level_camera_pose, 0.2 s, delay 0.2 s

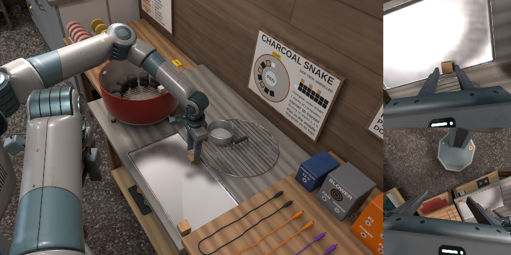R -200 592 372, 0 100 0, -1 0 100, 128. L 39 976 857, 0 100 0, -42 0 91, 51. Base. Camera 1034, 2 70 72, 100 -3 0
R450648343500600500499500600128 L510744464500600500458500591051 B500500500

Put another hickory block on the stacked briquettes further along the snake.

L510745464500600500458500591051 B499500501
